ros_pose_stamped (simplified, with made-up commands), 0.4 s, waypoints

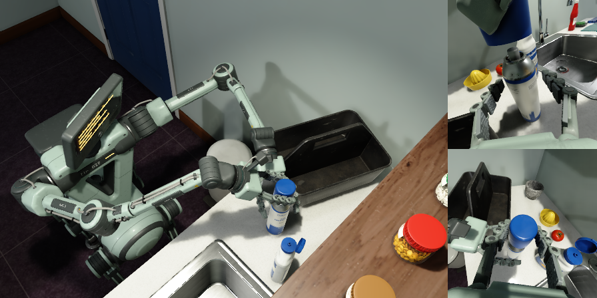R 669 291 240, 45 68 -58, 83 -55 0, 51. L 673 289 124, 81 -51 -29, -53 -85 0, 84. Camera 924 -178 1129, -43 40 -81, 68 73 0
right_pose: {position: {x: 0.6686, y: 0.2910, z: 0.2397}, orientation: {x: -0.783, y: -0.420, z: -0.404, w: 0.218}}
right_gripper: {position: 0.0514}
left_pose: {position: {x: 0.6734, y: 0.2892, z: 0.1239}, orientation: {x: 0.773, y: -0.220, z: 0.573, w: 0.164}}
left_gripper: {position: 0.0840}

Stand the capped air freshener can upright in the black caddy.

right_pose: {position: {x: 0.6703, y: 0.2921, z: 0.2387}, orientation: {x: -0.783, y: -0.418, z: -0.407, w: 0.217}}
right_gripper: {position: 0.0460}
left_pose: {position: {x: 0.6731, y: 0.2893, z: 0.1240}, orientation: {x: 0.772, y: -0.220, z: 0.573, w: 0.164}}
left_gripper: {position: 0.0440}
